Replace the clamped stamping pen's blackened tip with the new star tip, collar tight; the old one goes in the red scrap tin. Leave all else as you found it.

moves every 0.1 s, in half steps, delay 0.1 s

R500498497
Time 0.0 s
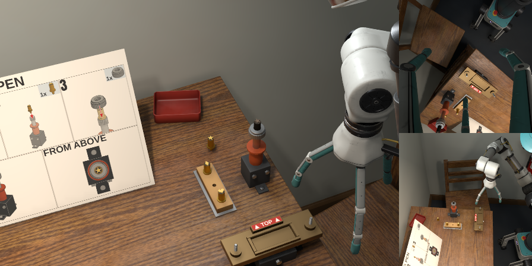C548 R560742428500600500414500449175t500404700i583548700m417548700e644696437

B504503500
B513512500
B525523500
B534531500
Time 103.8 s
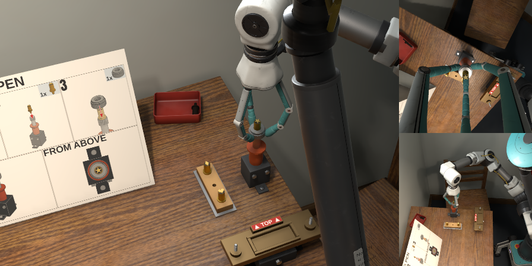C548 R523745475500600500512500401028t500480699i518508699m484513699e605695448

R500498497500630500500i476494492m516481492
R501496496500618500500i474497492m513478493
R497496498500604500500i475502492m511473492
R497496498500586500500i475507493m508470492e497506505
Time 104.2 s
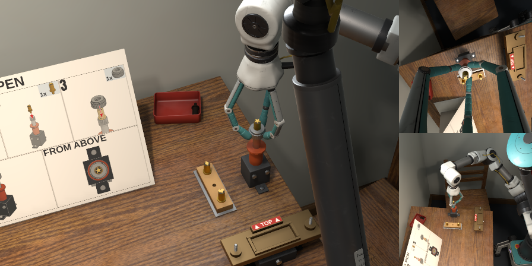C548 R524745475500600500441500419027t500481699i518501698m489519698e606692446

R497496498502568501500i475510494
R496496499502544501500
hold
hold
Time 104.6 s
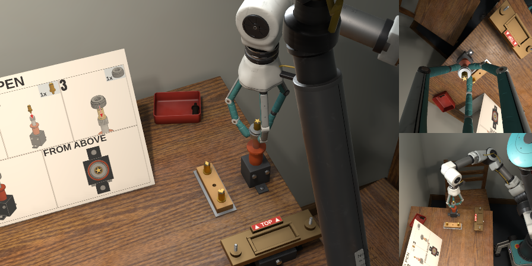C548 R524745474500600500416500445026t500480699i515508699m490518698e606692446

Rt501517495i485495495m506471493
Ri497487498m504472494
Rt500514496i497493499m507484496
Rt500505499i499497500m501493499
Rt500499500i499501500m499500500
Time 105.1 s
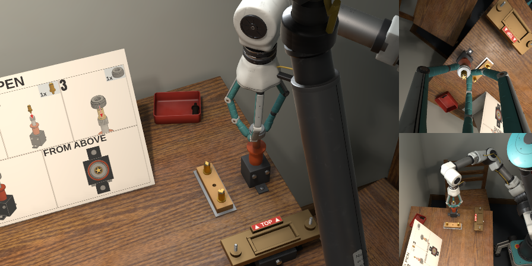C548 R523745475500600500415500447027t500478699i505518697m493517698e605692446

Ri500501499m498500500
R502498501500498500500t500498500i500500499m497500500
Rt500498500i501500499m497499500
R501496498t500494500i507500500m492500500
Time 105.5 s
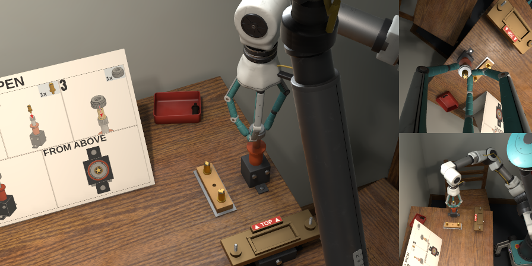C548 R523745475500600500415500447033t500475699i507521697m489519698e606693446

R500488497t500489500i518503501m484502500
R500478497t500485500i528503502m478502501
R498462496t500487500i524502501m482502501
R498448496t500494500i512499501
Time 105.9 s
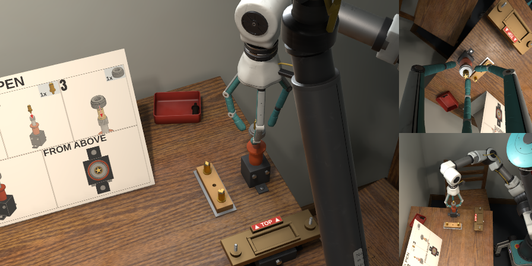C548 R523742475500600500415500447067t500459699i533523699m468521699e605692445

R499430494t500499500
R499416494m499500500
R506406487
R513402475
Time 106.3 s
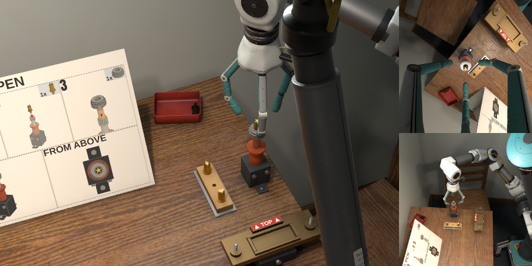C548 R523730475500600500415500447071t500458699i536521699m464521699e601687442

R523412460
R527428451i500499500
R529448452
R524464458e519486484
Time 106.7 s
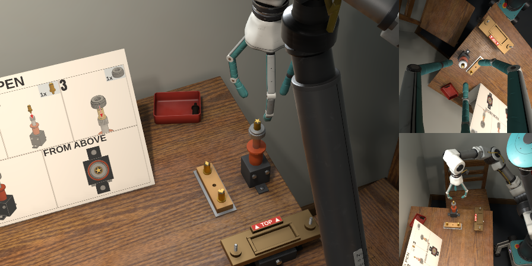C548 R528715468500600500415500447071t500458699i536521699m464521699e602683438

R517478473
hold
hold
hold
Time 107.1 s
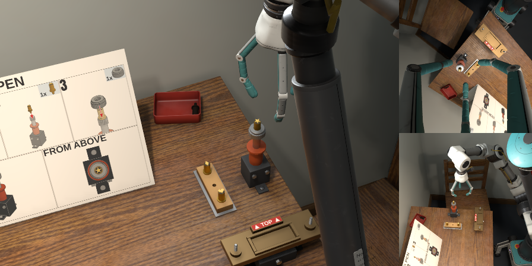C548 R530713465500600500415500447071t500458699i536521699m464521699e605681436

hold
hold
R498498496
hold
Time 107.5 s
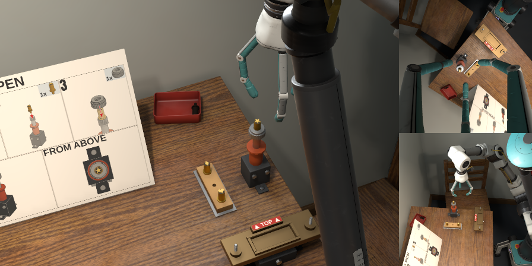C548 R530713465500600500415500447071t500458699i536521699m464521699e604681436

hold
hold
hold
hold
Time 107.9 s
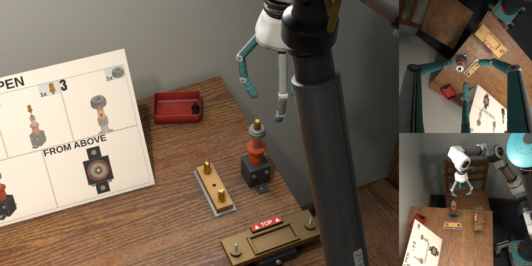C548 R530713465500600500415500447071t500458699i536521699m464521699e604681436

done
